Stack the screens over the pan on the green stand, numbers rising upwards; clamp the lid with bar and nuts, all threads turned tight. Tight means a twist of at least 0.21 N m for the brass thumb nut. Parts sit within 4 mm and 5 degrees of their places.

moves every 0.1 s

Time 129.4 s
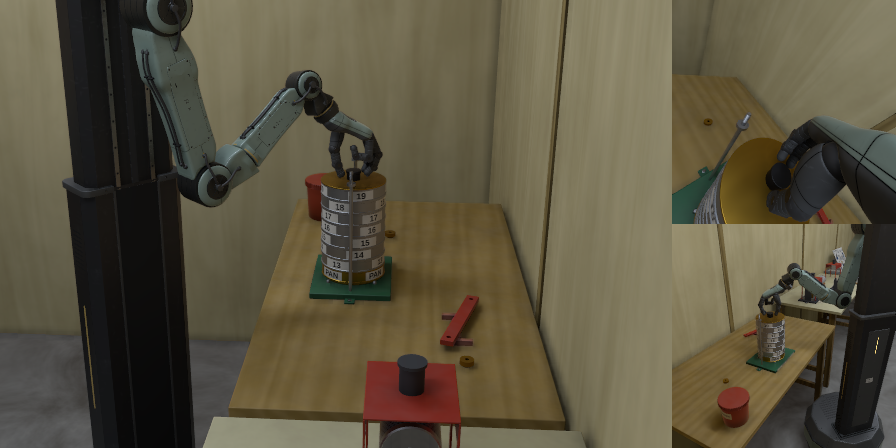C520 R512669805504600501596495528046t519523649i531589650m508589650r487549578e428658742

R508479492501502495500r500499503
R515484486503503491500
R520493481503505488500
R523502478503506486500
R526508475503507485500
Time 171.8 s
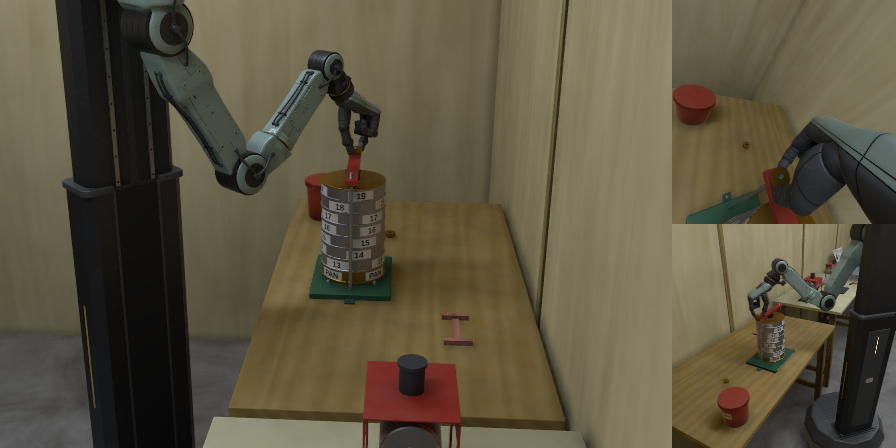C520 R514663833500600500577500564011t514533648i523575650m508553578r487549570e446658762

R500501499499518499500t511531489i504470488
R500501499499518500500t512534488i505467486m500501499r500501498
R499501499500518500500r499502499
R500501499500518500500t514533488i501467485
R500501498499518500500i506468487
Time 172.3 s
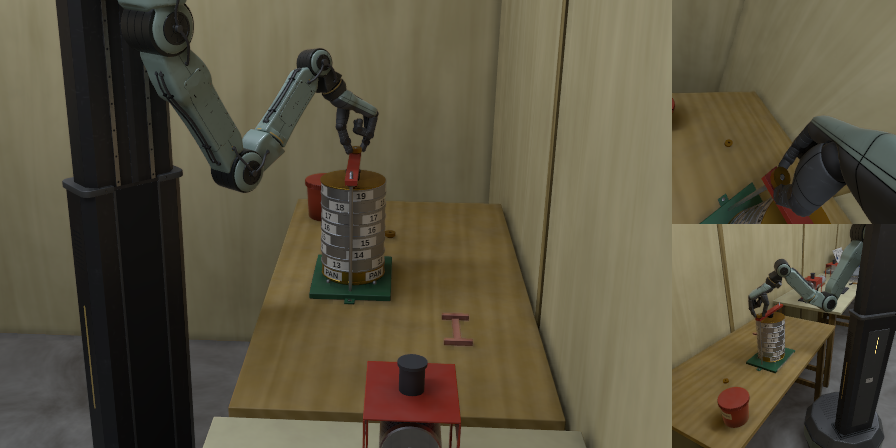C520 R514663833500600500594500535011t512534648i521574650m508554576r486552568e443658765

R500501497499515500500
R500500497499510500500t518534488
R499500498499507500500
R499501498499507500500
R499501497500507501500t520534487
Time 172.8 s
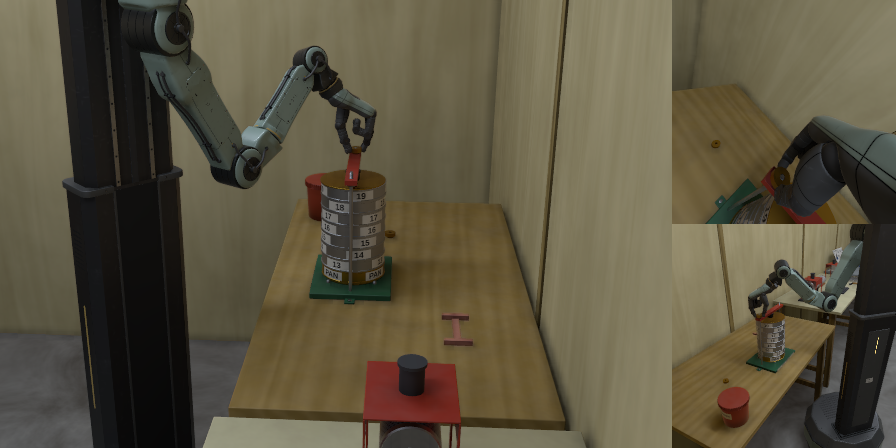C520 R514663833501600500599499517011t511534648i523574650m508554576r486552568e442656768

R499499499500498500500
hold
Rt521535487i504469487
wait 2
Rt513522494i501480493
Rt502504499i500496499
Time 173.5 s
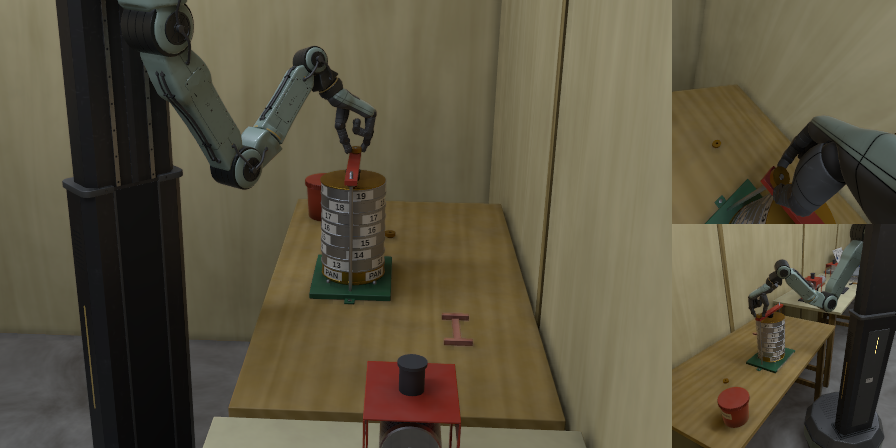C520 R514663833501600500598499520011t513534648i523575650m508554576r486552568e442657767

Rt500499500i500501500
hold
Rt502499500i500501500
R500500499
Rt501496500i499503500
Rt504494500i498508499m500499506r500498505
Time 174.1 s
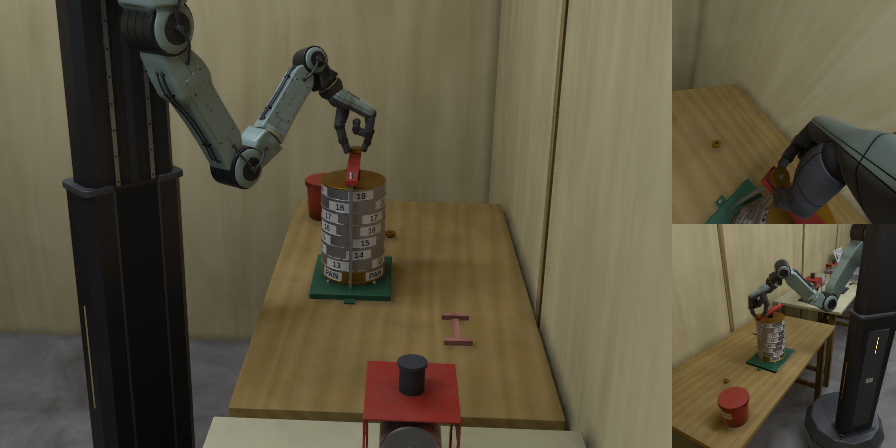C520 R514663833501600500598499519016t513531648i523578651m508554576r486552568e442657768

Rt505492501i497512499m500498509r500499506
Rt505496500i498508499m500498509r500499506
Rt503498500i499503500m500500507r501499506
Rt502500500m500501505r501498505
Rr501498504
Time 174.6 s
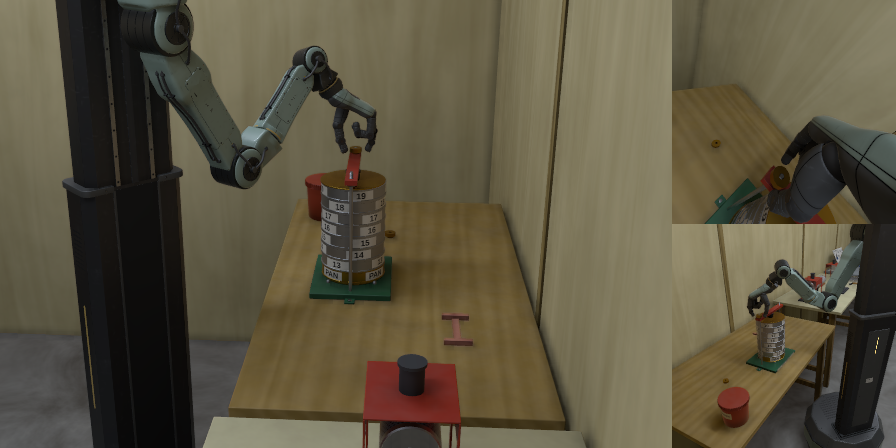C520 R514663832501600500598499519027t519524648i520588650m508552588r487549577e442657768

hold
Ri499499500r500500502
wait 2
R500490499
R501481499501500498500
R503475496501500494500
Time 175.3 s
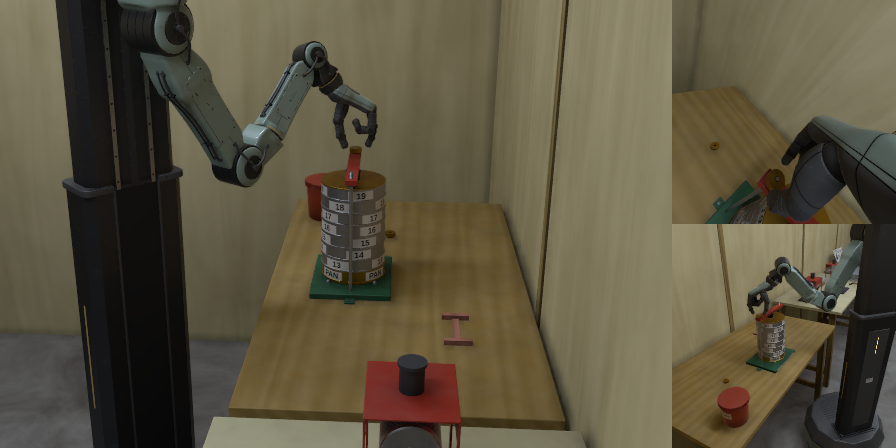C520 R514658832502600501598498519027t519524648i519588650m508553589r487549580e443656769

R504475493502501490500
R506482490503501487500
R507491487502501485500
R510492485502501484500
R514490482503502483500
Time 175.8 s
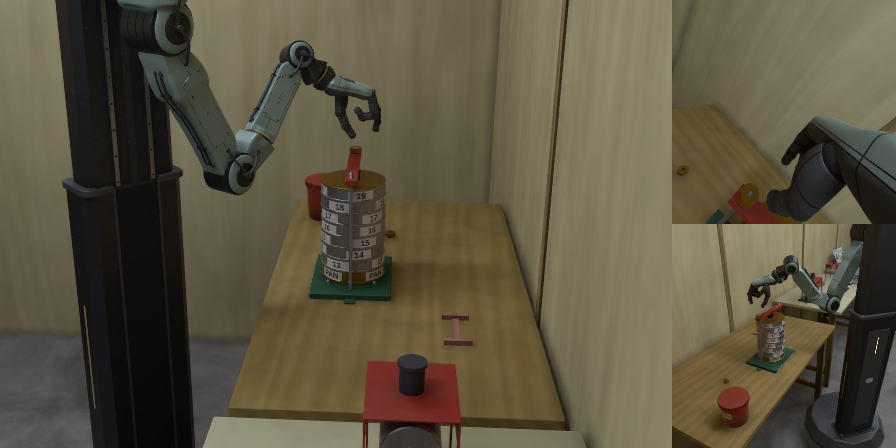C520 R519649827527596505595473516026t519524648i519588650m508553589r487549580e438660764

R519488476503503484500
R524487470502503485500
R527487468502503485500
R528487468502503487500
R525487472501502491500
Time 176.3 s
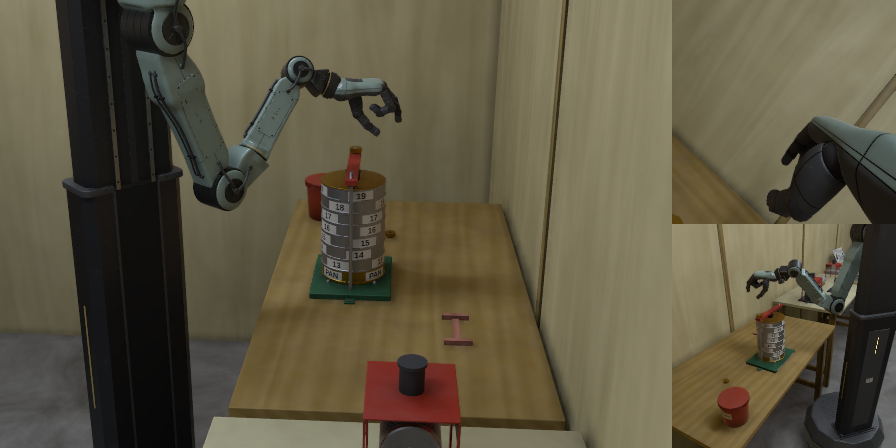C520 R534641811552585507584447510026t519524648i519588650m508553589r487549580e435665752

R520490478500502494500
R511494487500501497500
hold
hold
hold
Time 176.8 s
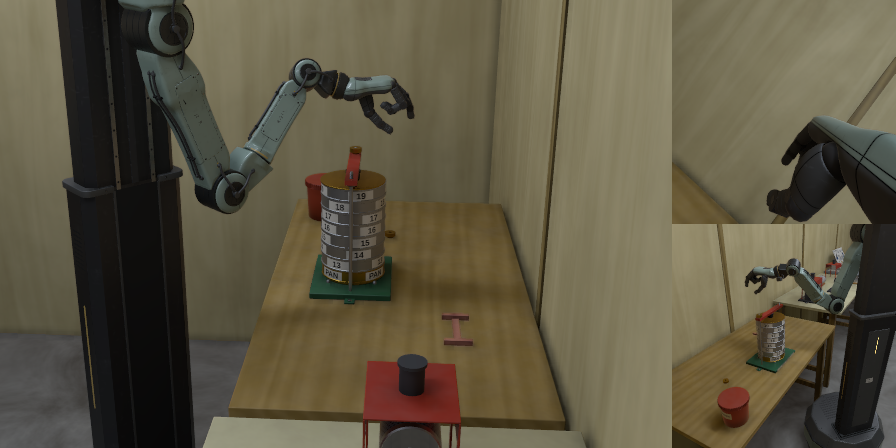C520 R539638805557582506582443509026t519524648i519588650m508553589r487549580e436665750

hold
hold
B499500498
B496500492
R500500500 B491500483
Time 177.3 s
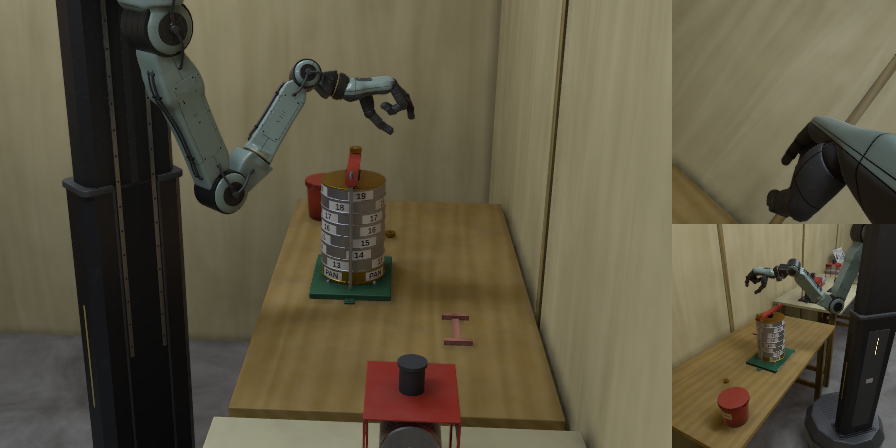C520 R540638803557582505582443507026t519524648i519588650m508553589r487549580e435665750

B486500473
R499499500 B482501465
B479501457
B476501452
B473501447
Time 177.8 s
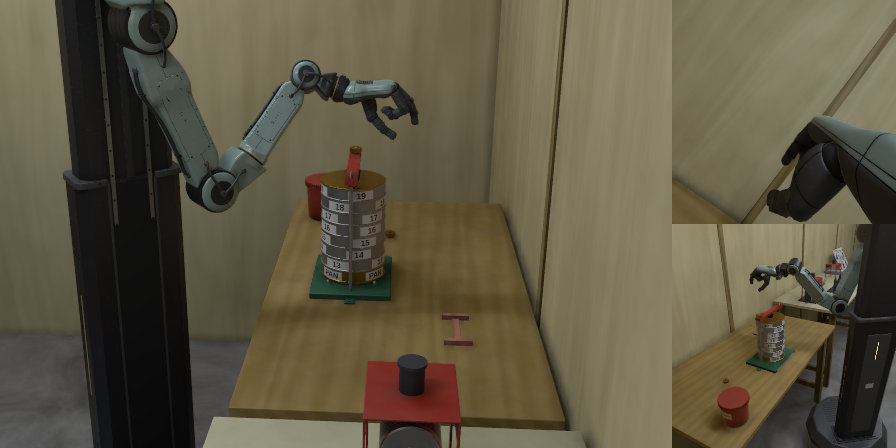C520 R541638789557582497582443495026t519524648i519588650m508553589r487549580e430665753

R500500500 B470502442
B468502438
B468502438
B467502437
B467502436
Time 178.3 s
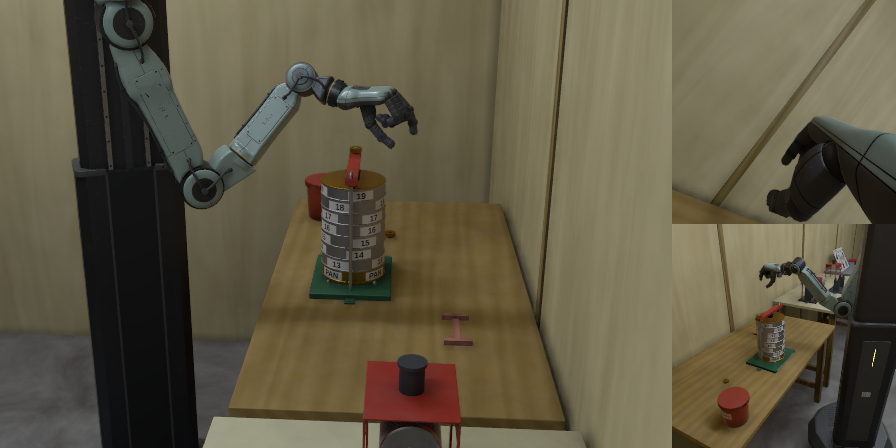C520 R538638768554582483578443475026t519524648i519588650m508553589r487549580e422665759

B468502438
B470502442
B472502447
B475501452
B478501459
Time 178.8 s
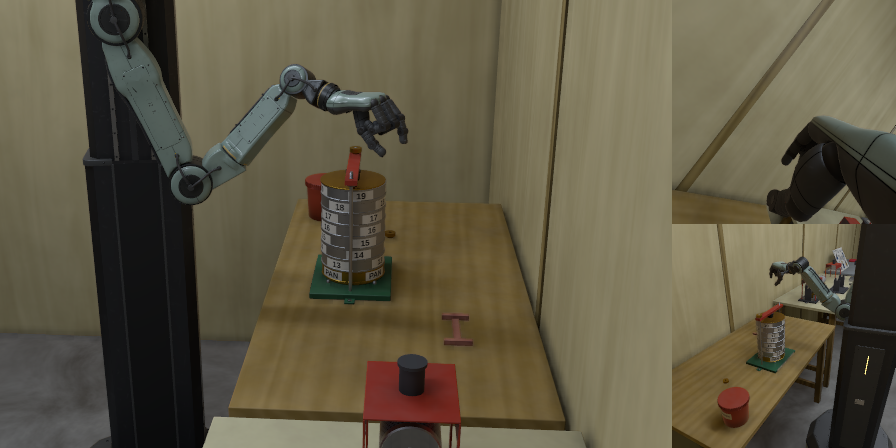C520 R532638750550582472571443459026t519524648i519588650m508553589r487549580e416665766

B482501464
B486501471
R500500500 B490501481
B494501490
R501500500 B497501497
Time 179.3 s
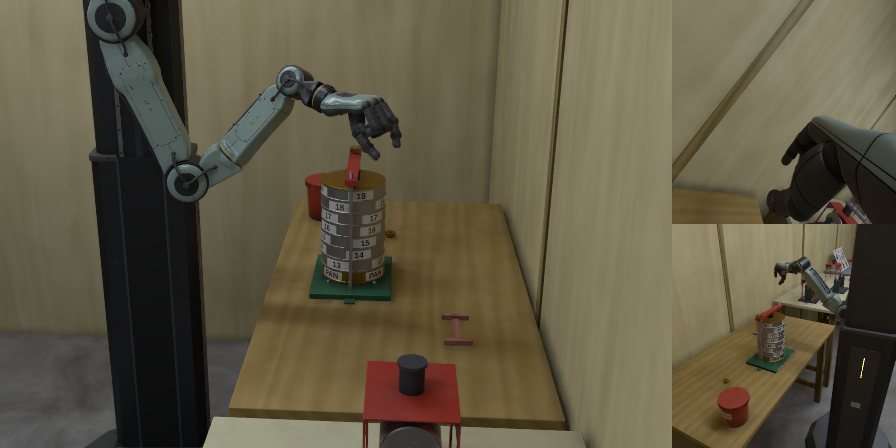C520 R528638744547582468568443453026t519524648i519588650m508553589r487549580e414665770

B494501502
R500500500 B486500504
B477500507
B469500510
B462500512
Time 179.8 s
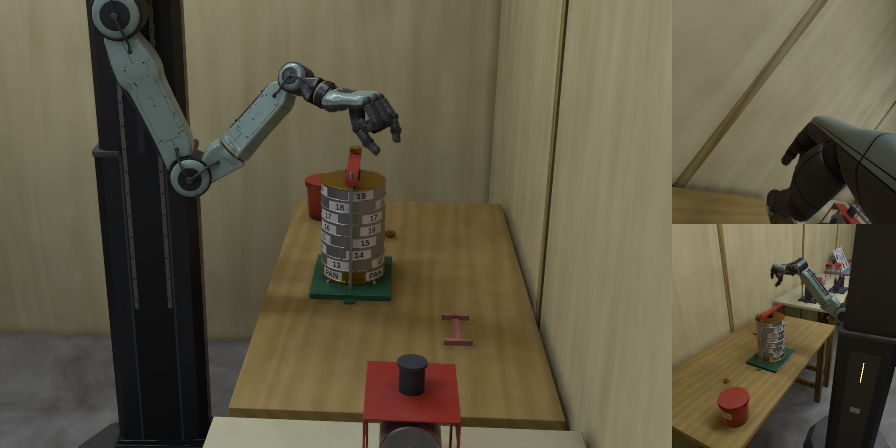C520 R529638758548582469569443455026t519524648i519588650m508553589r487549580e414665780

B456500514
B451500515
B447499517
B443499518
B440499516
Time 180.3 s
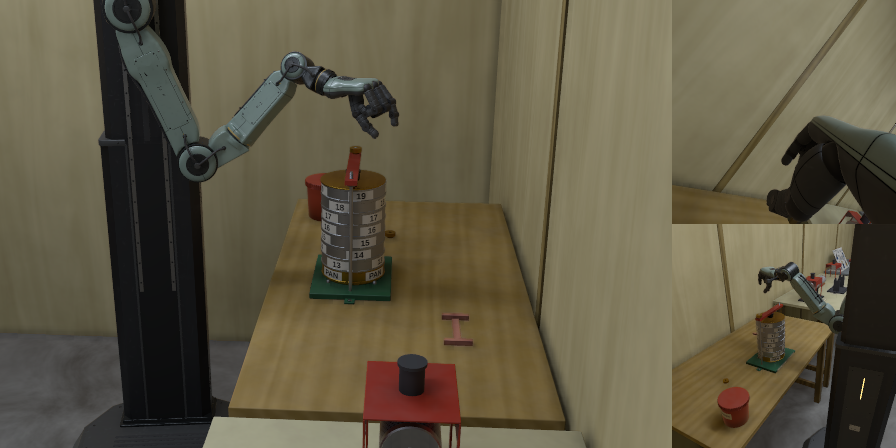C520 R529638796549582472571443458026t519524648i519588650m508553589r487549580e413665810

B439499516
B439499517
B440499517
B442499516
B445499515
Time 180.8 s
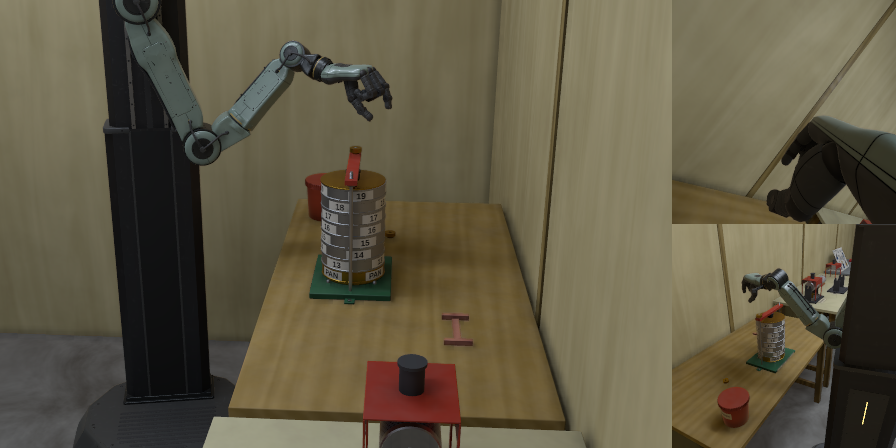C520 R527638839551582474573443463026t519524648i519588650m508553589r487549580e410665845

B449499513
B455499511
B461499509
B468499508
B475499506
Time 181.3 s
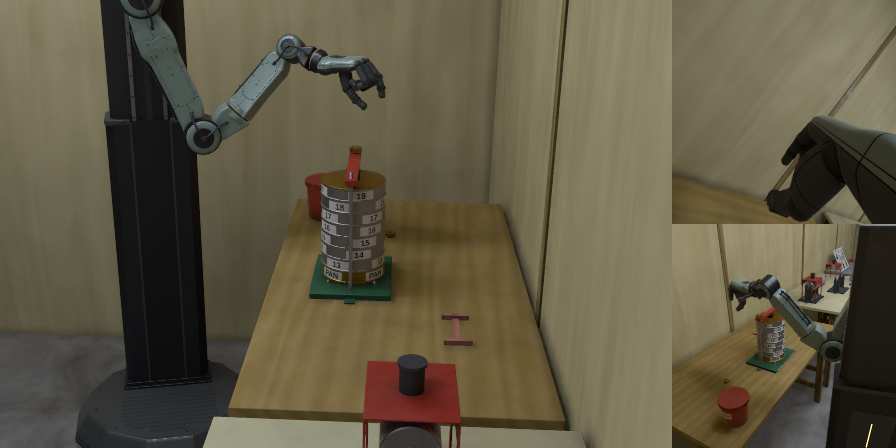C520 R524638868552582477575443466026t519524648i519588650m508553589r487549580e407665871

B483500503
B491500500
hold
hold
hold
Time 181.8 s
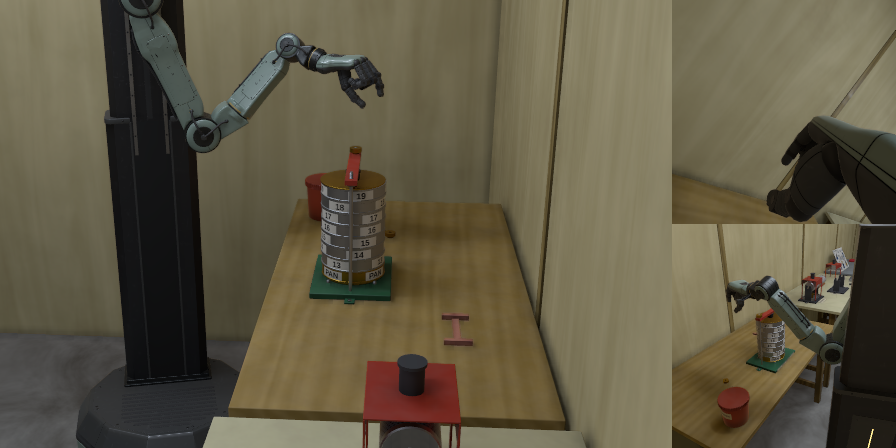C520 R523638871552582477575443466026t519524648i519588650m508553589r487549580e406665876

hold
hold
hold
hold
hold
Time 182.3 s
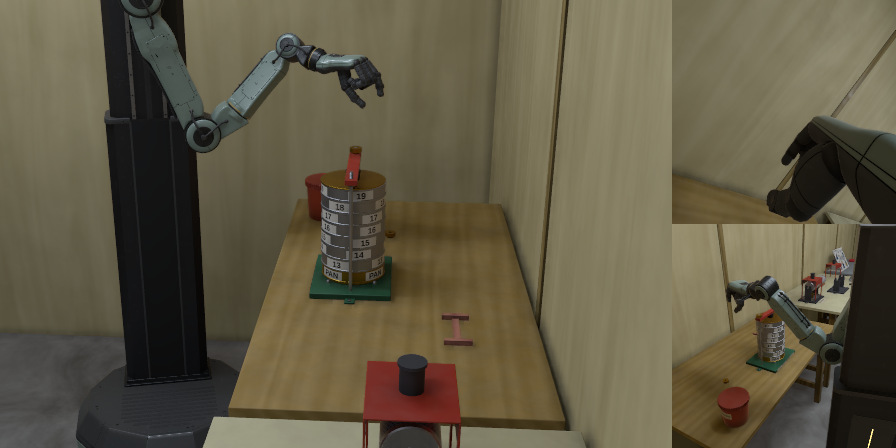C520 R523638871552582477575443466026t519524648i519588650m508553589r487549580e406665875

R503514502
R506530505500499501500
R508542506501498502500
R510549506501497502500
R510552505501496501500
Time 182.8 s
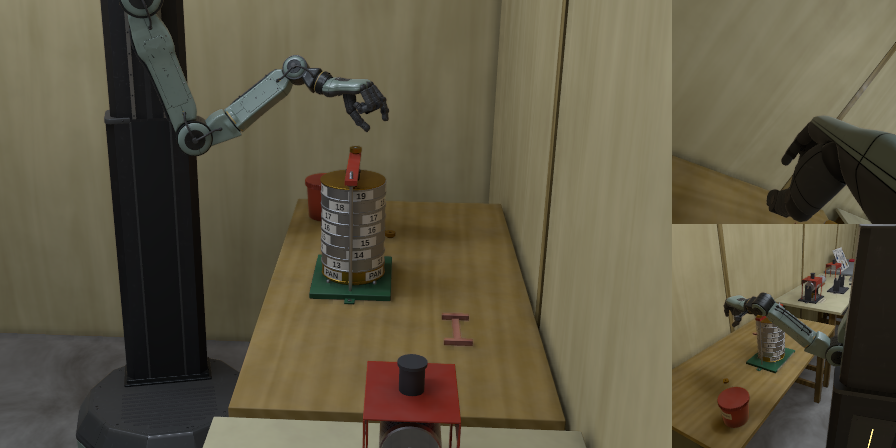C520 R528658874550584479578446468026t519524648i519588650m508553589r487549580e400667874

R510552506500495500500
R510553507500495500500
R510553507501496501500
R511553507502496503500
R511552506502496505500
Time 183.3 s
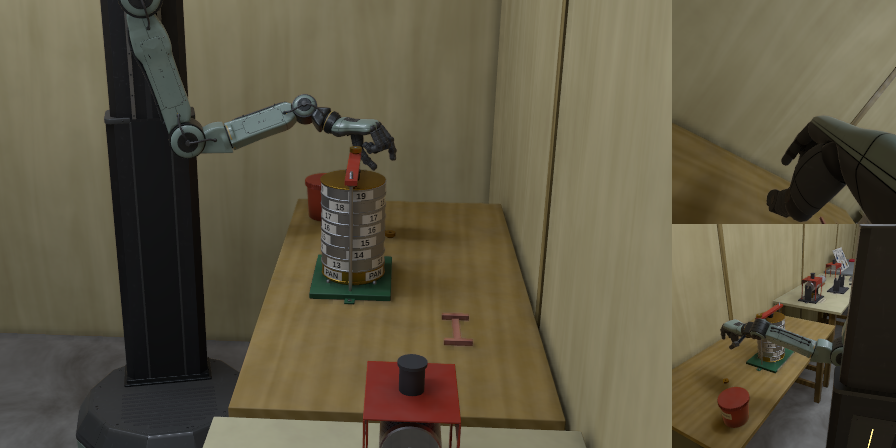C520 R534688878549586485582449474026t519524648i519588650m508553589r487549580e396669873

R511552506503496508500
R512550506504497512500
R511544506505497515500
R510538505505498517500
R509533504505498518500
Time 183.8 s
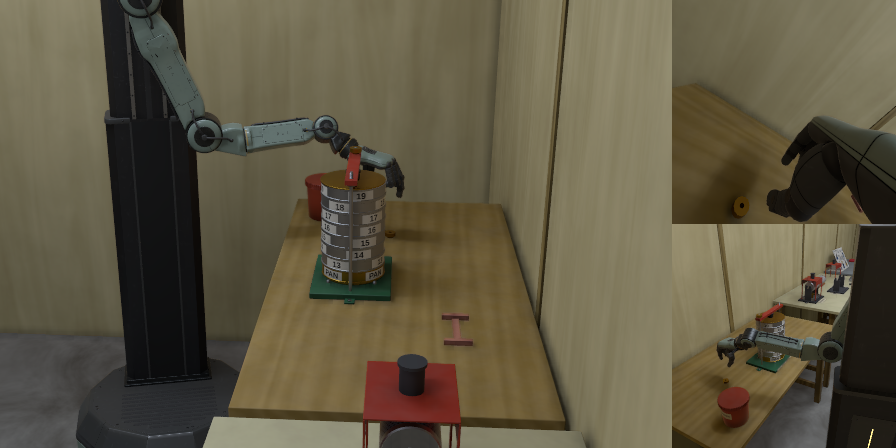C520 R538714881525597493593474476026t519524648i519588650m508553589r487549580e408665874

R508530504505498518500
R507532503504499516500
R506533502504499514500
R503527501503499509500
R501519500501500504500
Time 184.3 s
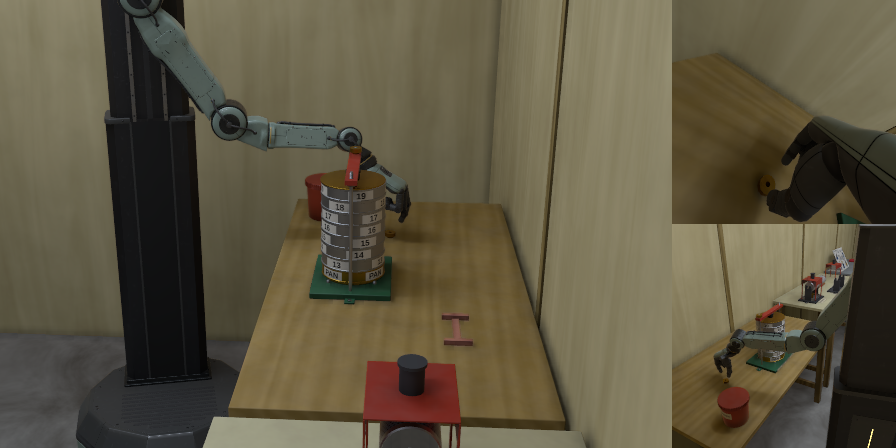C520 R540731883500600500597500477026t519524648i519588650m508553589r487549580e426656874

R500510500
hold
R500500501
hold
R500500500
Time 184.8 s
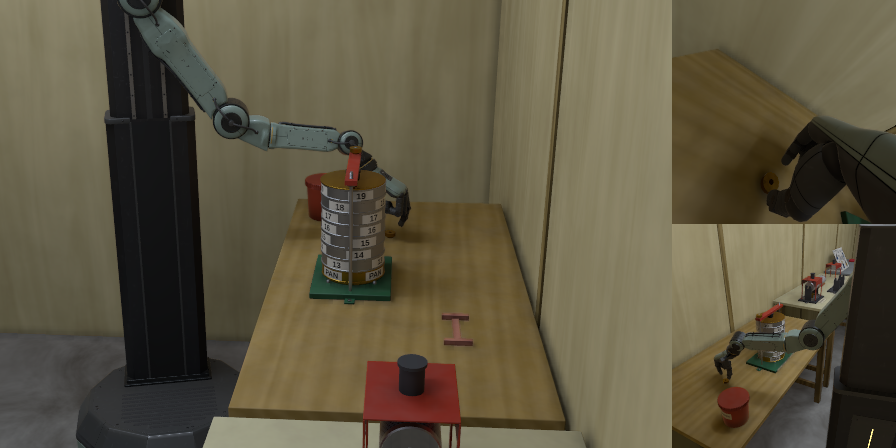C520 R540733883500600500597500476026t519524648i519588650m508553589r487549580e427655875

hold
R500501500
R499507500
R499513501
R500516501
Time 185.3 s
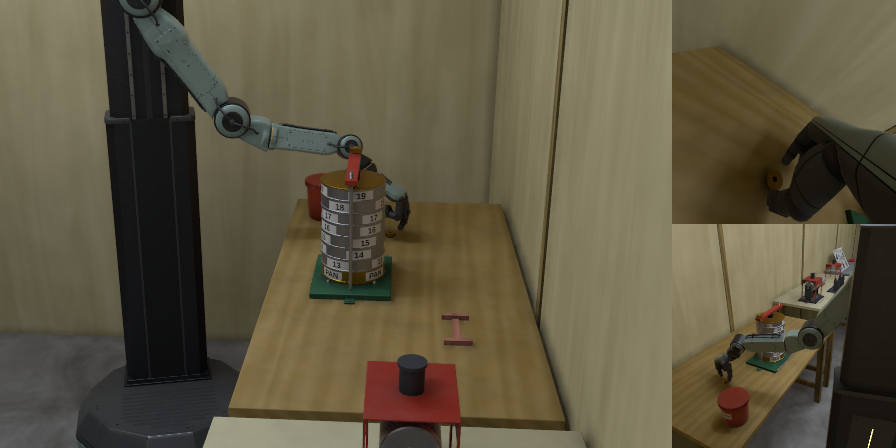C520 R540736883500600500597500476026t519524648i519588650m508553589r487549580e428654875

R501515500
R500512500
R499507500500500499500
R499503500
hold
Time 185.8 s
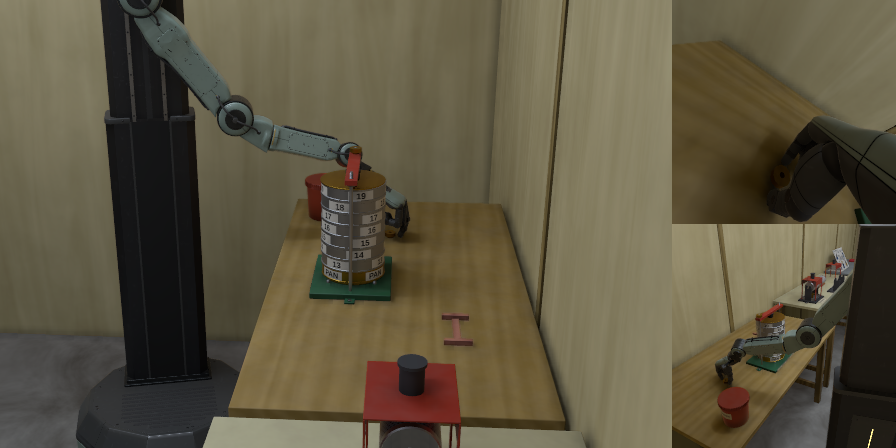C520 R540741883500600500597500477026t519524648i519588650m508553589r487549580e430653875

hold
Rt500501500i500498500
Rt500505500i500495500
hold
Rt500504500i501495500
Rt500504500i501495500
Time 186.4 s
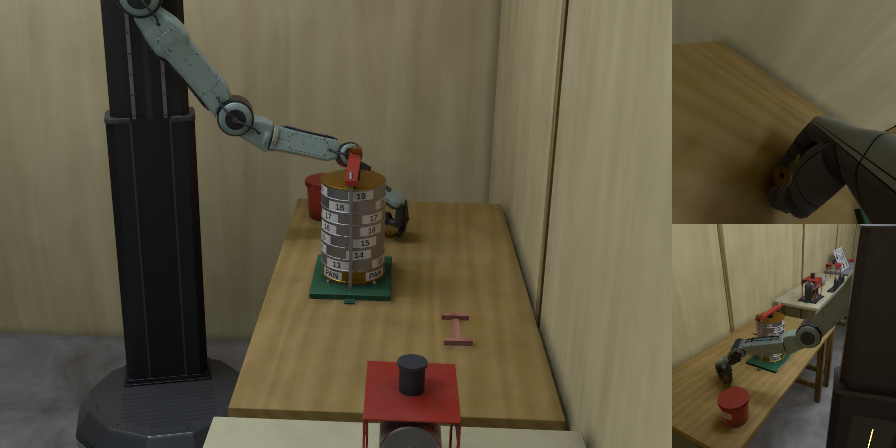C520 R540741883500600500597500477019t519529648i520582650m508553589r487549580e430653875

Ri501495500
Rt500504500i500495500
Rt500504500i500495500
Rt500501500i500499500
Rt500505499i501495499m499500499r500500498
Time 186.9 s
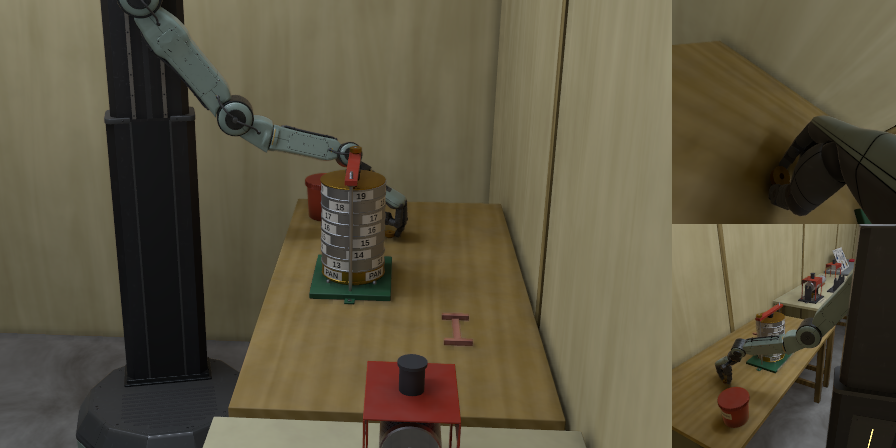C520 R540741883500600500597500477015t519532649i520578651m508553589r487549580e430653875

Rt501510498i502490497m500500496r500500496
Rt501512497i502487496
R500498500m500500496r500500496
R500490499t501514497i502487497m500500496r500500497
R500479498m500500496r500500497
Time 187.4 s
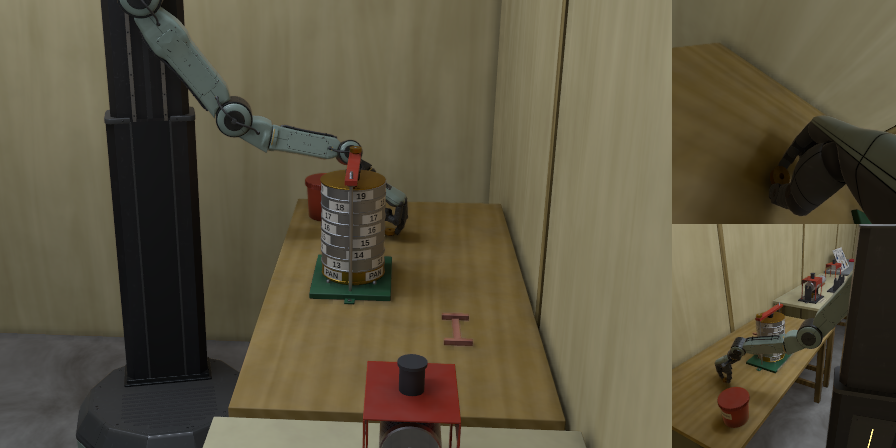C520 R540738883501600500597500477013t520533649i521577650m508553583r487549574e429654875

R501467493m500500496r500500497
R502458487
R503454478500501501500t501513497i501487496m500500496r500501497
R503455470
R504457466500501500500m500501497r500501497
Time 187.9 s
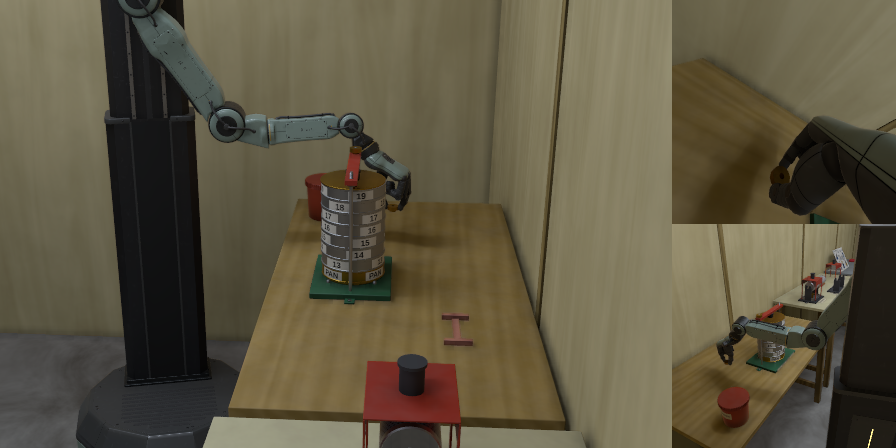C520 R542715872500600500597500475012t520533649i521577650m508553577r487550570e425656871

R504459463500501500500
R503459461m500501498r499501498
R503459461499501501500
R501460461
R500461461
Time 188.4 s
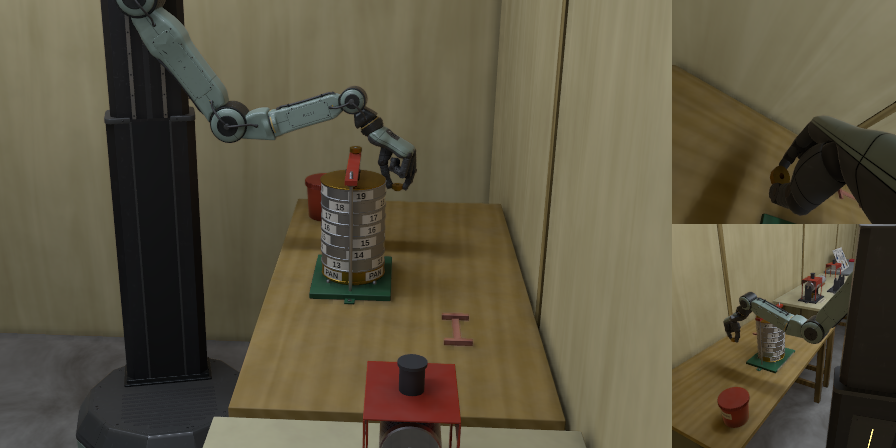C520 R543692850500600500597500474013t520533649i521577650m508554575r486551568e428654863

R499462460
R497463459
R495463458
R493465458
R490467456
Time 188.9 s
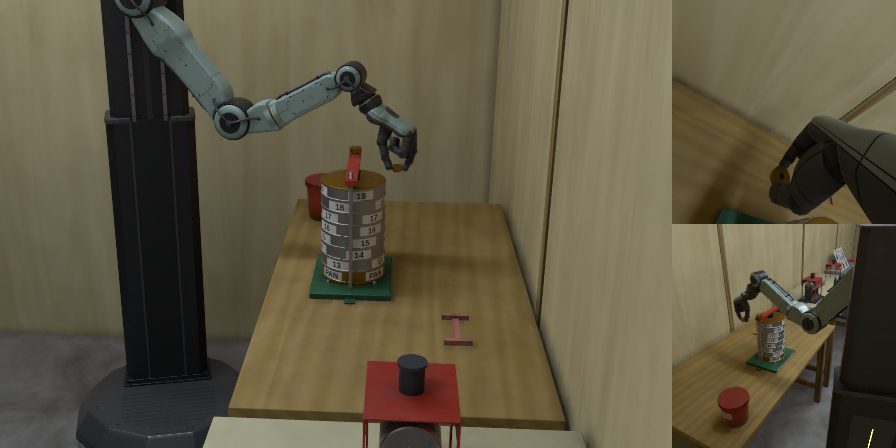C520 R541672827500600500597500474013t520533649i521577650m508554575r486551568e433649852

R486471456500500500500
R481474456
R476478456
R472481456500499501500
R470482457
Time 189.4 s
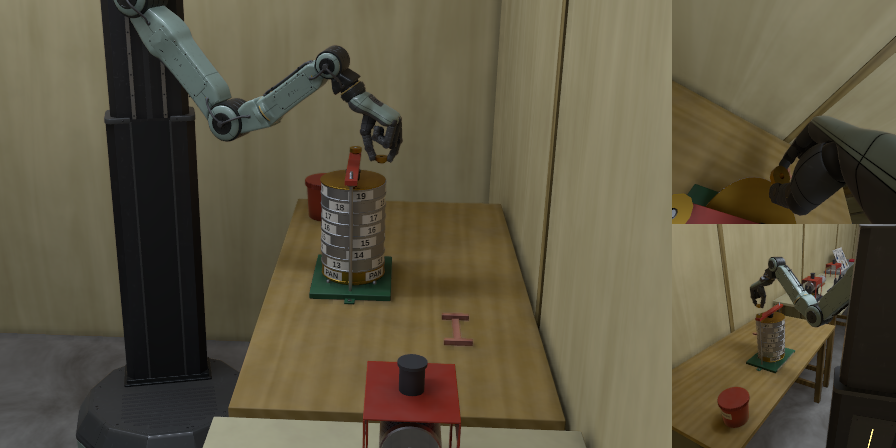C520 R528660802500600500597500475013t520533649i521577650m508554575r486551568e432647839

R469483457500499500500
R469485458
R470488460
R473493464
R482501475500499501500
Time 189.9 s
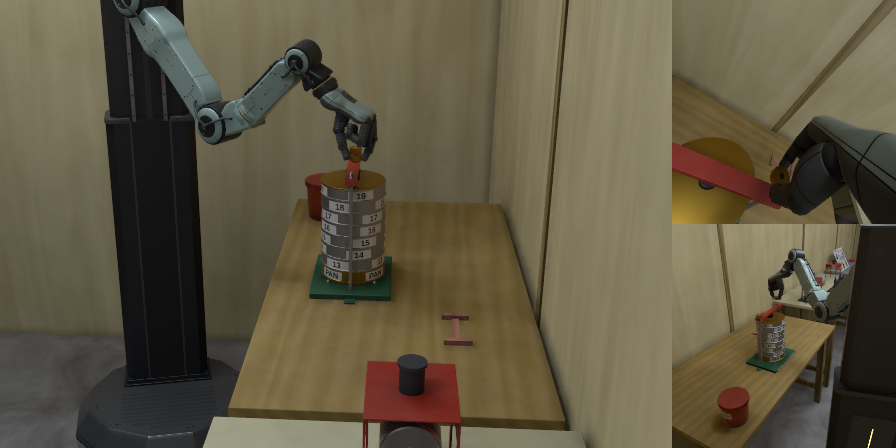C520 R512653781501600500597499476013t520533649i521577650m508554575r486551568e426646827

R491507486
R497507495
R499503499
hold
R499500500
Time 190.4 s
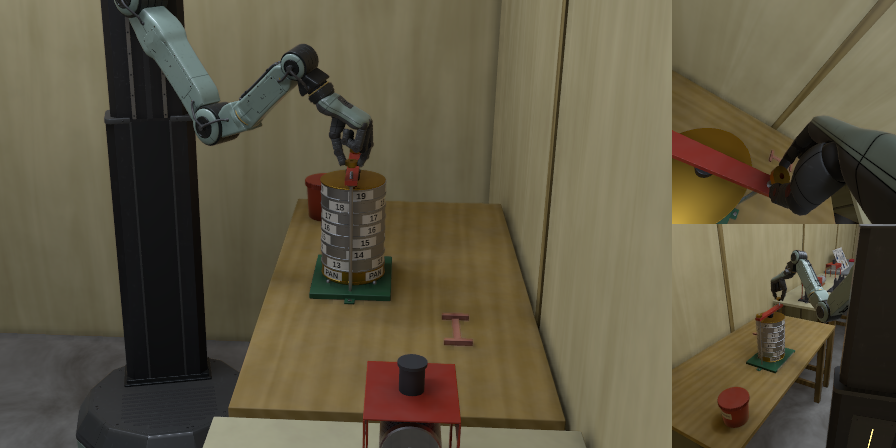C520 R511656778500600500597500477013t520533649i521577650m508554575r486551568e424646825

hold
hold
R500503500
R500506500
R500505500
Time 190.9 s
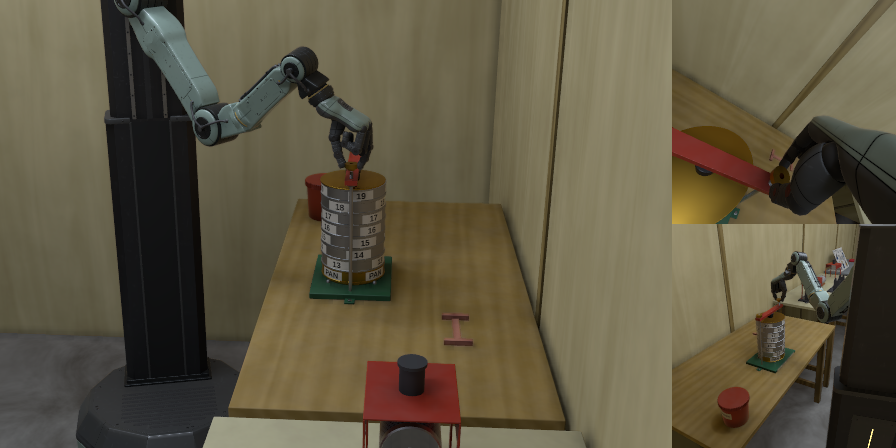C520 R510658778500600500597500477013t520533649i521577650m508554575r486551568e424647826

R500503500
R501503500
R501503500
R500502501
hold
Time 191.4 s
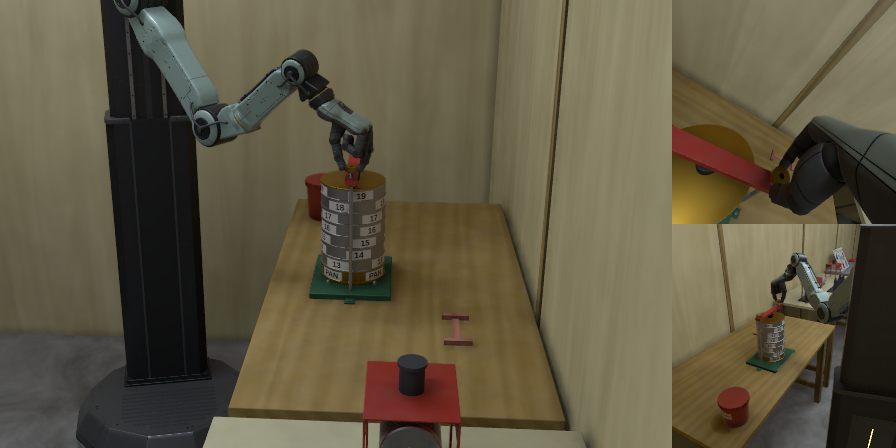C520 R511659779500600500597500477013t520533649i521577650m508554575r486551568e423647826

R499501500
hold
R499501499
R500501499
R500503500
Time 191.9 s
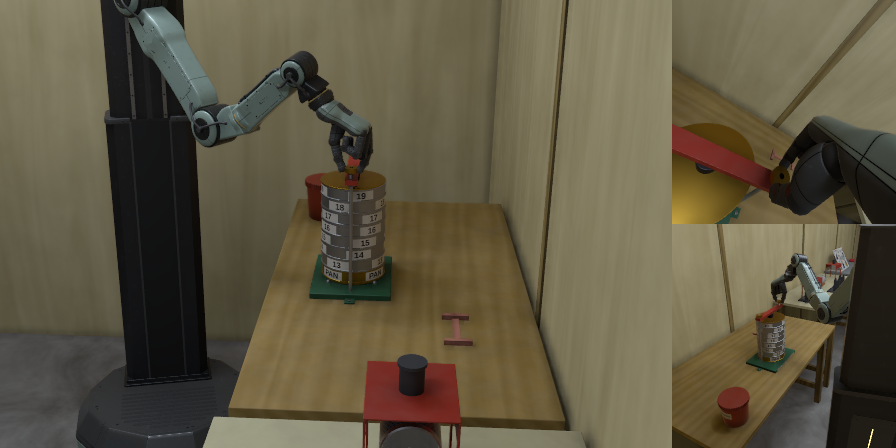C520 R510660778500600500597500477013t520533649i521577650m508554575r486551568e423648826

R500504501
R500505501
R500504500
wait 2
Rt500506499i501493499
Rt500499500i500499500
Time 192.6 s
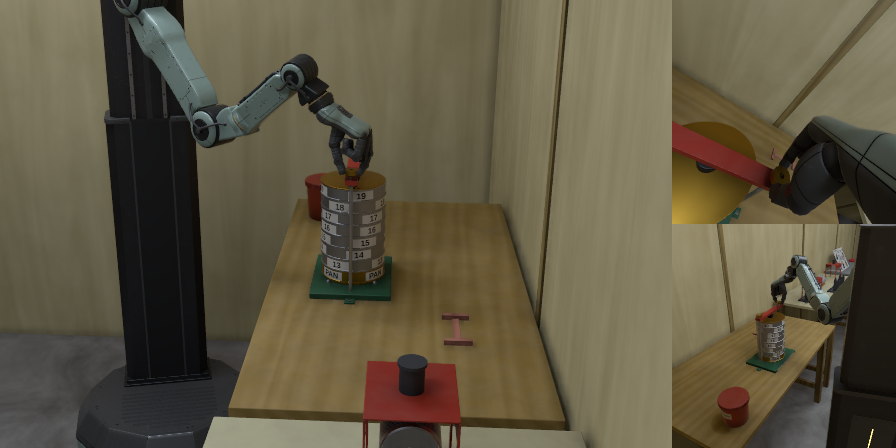C520 R511661778500600500597500477015t519532649i520577651m508554575r486551568e422648827

Ri500501500
hold
Rt500499500i500501500
Ri500501500
Rt500495500i499505500m500500501r500500501
Ri499507500m500499506r500498506
Rt500497500i499505500m500499507r500499506
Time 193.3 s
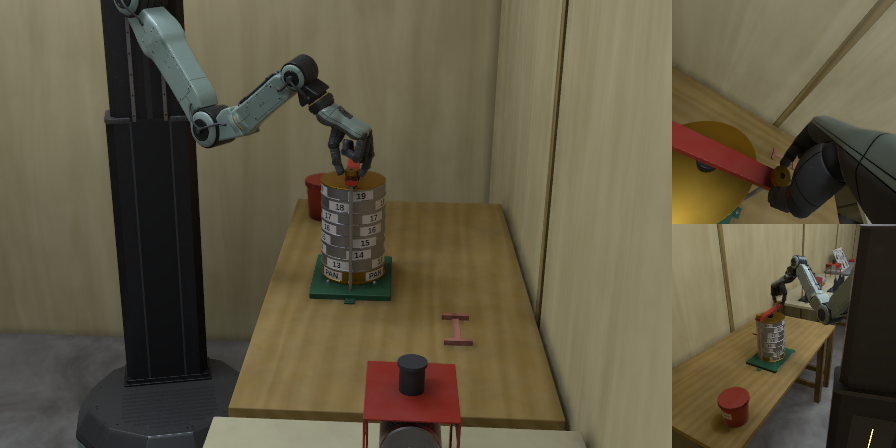C520 R511662778500600500597500477022t519527649i520583650m508554577r486550570e422648827

Rt501500500m500500507r501499507
Rt500501500m500500503r501499506
Rm500500503r500499505
R498500500m500500503
R493499501
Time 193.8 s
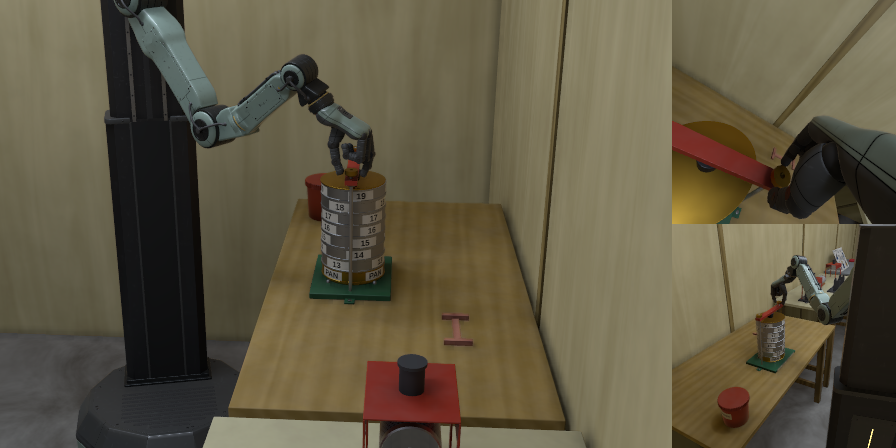C520 R510662778500600500597500477022t519527649i519585650m508553585r486548579e422648827

R488499498m499500503r500500501
R486499491
R485500489i500497499m500500502
R485500493i501494499m500500502
R485500500i501493499
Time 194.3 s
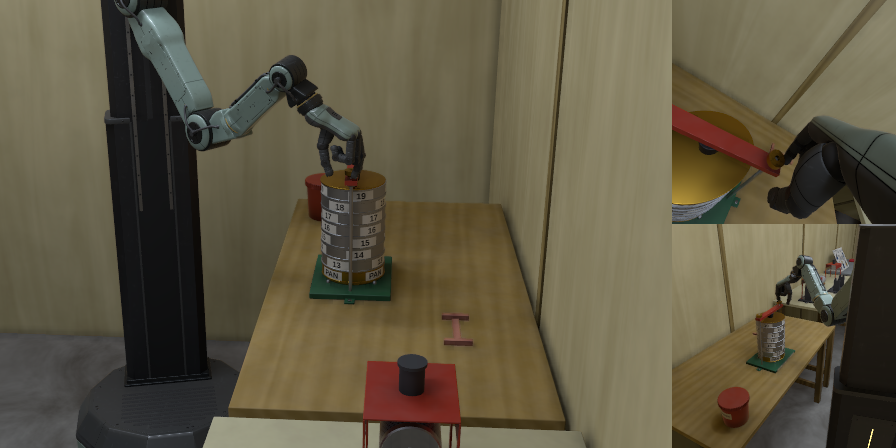C520 R503662775500600500597500476024t519527649i519589650m508553588r486548580e418650826

R485500506i501493499
R488499512i501493499m500500501
R495499517i501495499
R502500520
R507501520i500501500
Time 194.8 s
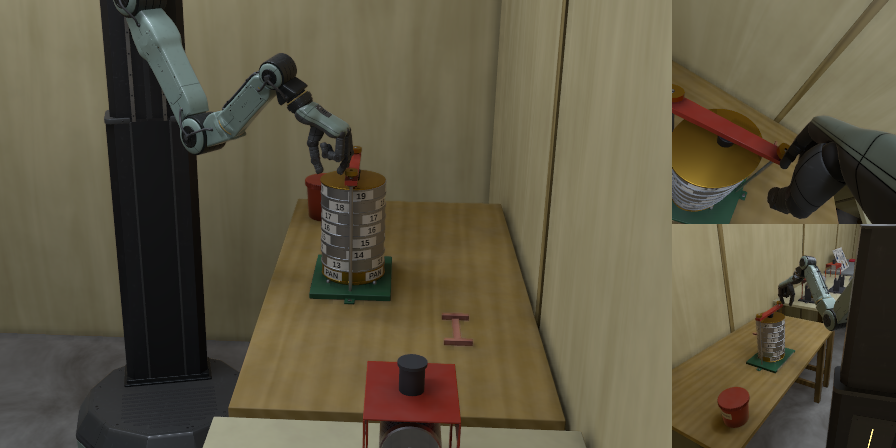C520 R498661781500600499597500476019t519527649i521578649m508553589r486548580e415654829

R512502516i499504501
R516502507i499505501
R516501499i499506501
R514500493i499507502
R510500487i498508502
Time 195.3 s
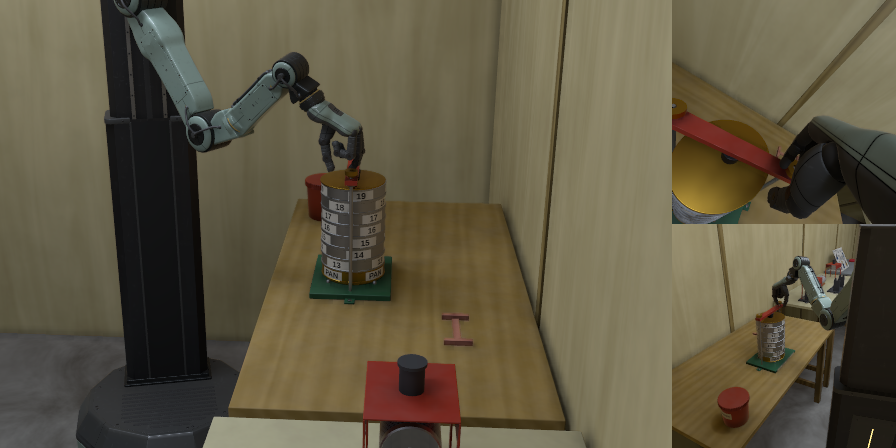C520 R506662785500600500597500477019t519528649i521579649m508553590r486548580e419652830

R504500482500501499500i498509502
R498501479i497505500
R492501480
R488501485i499496499
R486500492i500494499
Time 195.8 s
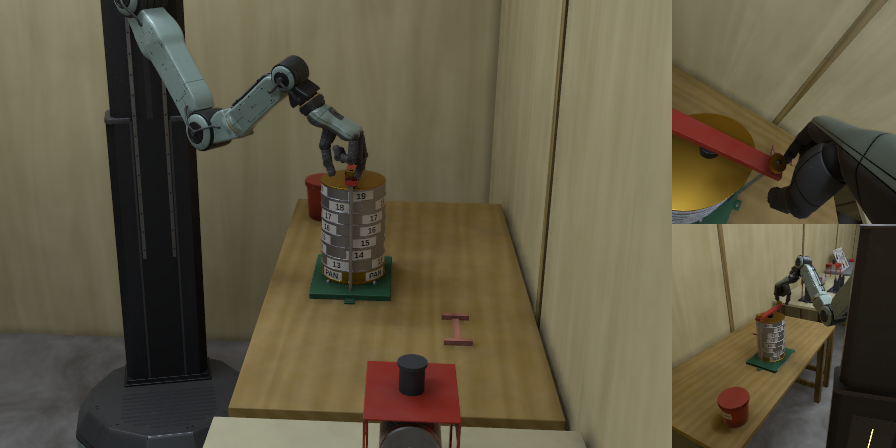C520 R505662775500600500597500476025t519528649i519591651m508553590r486548580e419650826

R486499500i500494499
R486500505i500493499
R489500510i500493499
R495500517i500492499
R501500522i500494499
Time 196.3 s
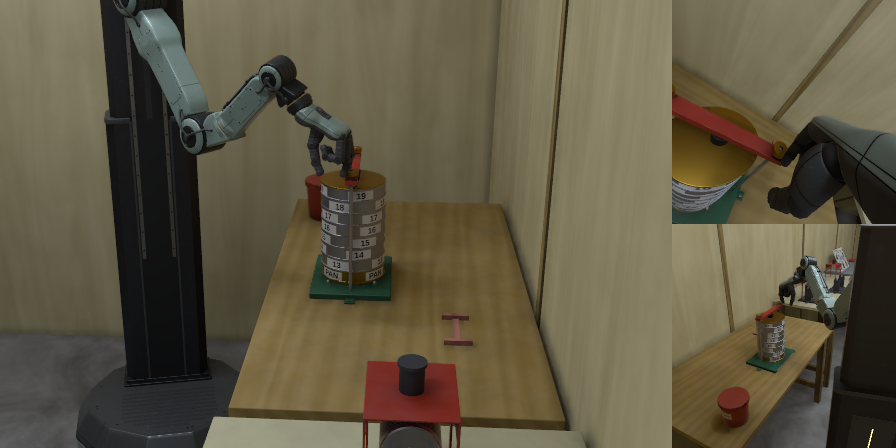C520 R498662778501600500597499475020t519527649i520582649m508553590r486548580e415653828

R508500523
R513501517i499502500
R516502506i499504501
R515501497i498505501
R512500492i498506501
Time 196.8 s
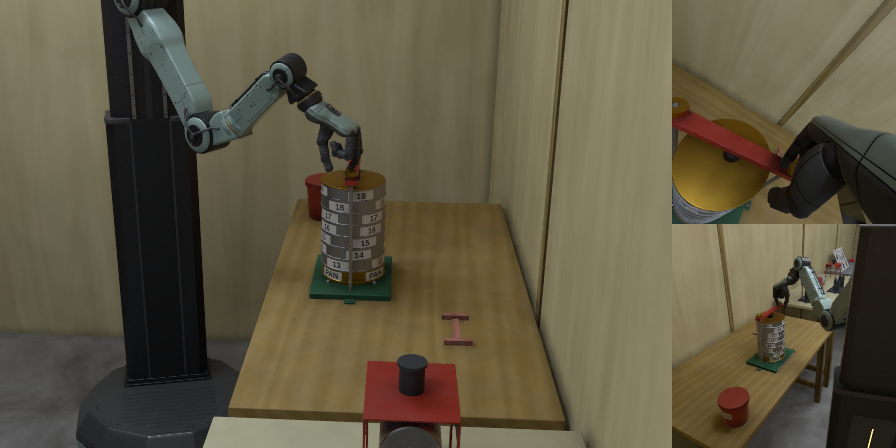C520 R504662785500600500597500477019t519528649i521579649m508553590r486548580e418653831

R509499488i498507501
R505499482i498509501
R499500476i497509501
R491501476i498502500
R487500484i499498500
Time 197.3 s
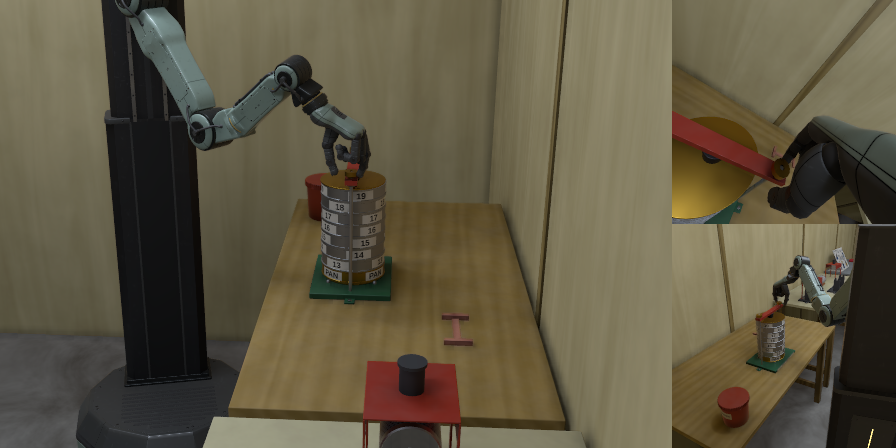C520 R506662777500600500597500477025t519528649i519591650m508553590r486548580e419650826

R486499494i499496500
R487499502i499495499
R487501506i500495499
R489501510i500493499
R495500516i500494499
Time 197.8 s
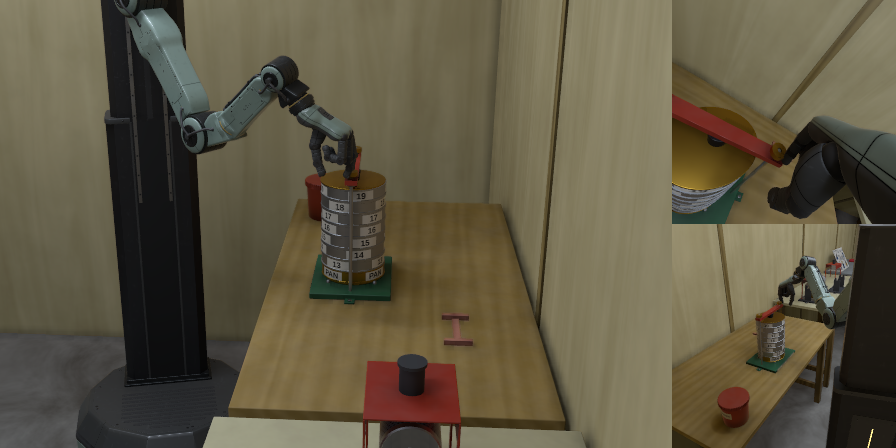C520 R499662776501600499597499475024t519527649i519588650m508553590r486548580e415653827

R501500521i500494500
R507500524i500499500
R513501518
R517502506i499503500
R516501496i499503501
